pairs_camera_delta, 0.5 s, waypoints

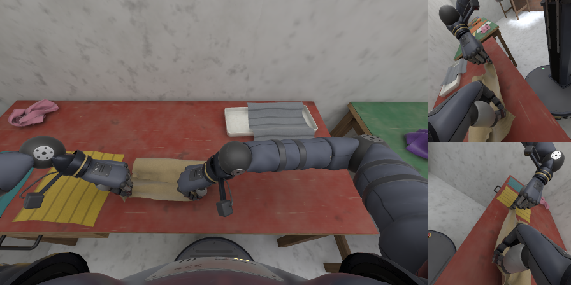R -60 165 518, 0 64 77, -100 -5 4, 0, tips 15 38 124, 17 49 125, 6 45 63, -10 43 56, -22 41 51. L -273 155 525, 0 64 77, -100 3 -2, 0, tips 15 -43 124, 16 -57 125, 7 -45 63, -10 -42 56, -22 -41 51. Base. Head 0 54. Camera 1408, 0 -58 -81

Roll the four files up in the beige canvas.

R: position x=+1 y=-49 z=-6 rotation rx=-3.9 ry=-0.1 rz=+0.1 thumb thumb_x=+5 thumb_y=+37 thumb_z=-20 index index_x=+8 index_y=-35 index_z=-23 middle middle_x=+0 middle_y=+0 middle_z=+1 ring ring_x=+0 ring_y=+0 ring_z=+0 little little_x=+1 little_y=+0 little_z=+0 | L: position x=+1 y=-49 z=-6 rotation rx=-3.8 ry=+0.1 rz=-0.1 grip=+1 thumb thumb_x=+6 thumb_y=-36 thumb_z=-21 index index_x=+8 index_y=+35 index_z=-21 middle middle_x=+0 middle_y=+0 middle_z=+0 ring ring_x=+0 ring_y=-1 ring_z=+0 little little_x=+1 little_y=+1 little_z=+1 | base forward=+0 left=+0 turn_left=+0.0 | head pan=-0.1 tilt=+0.0
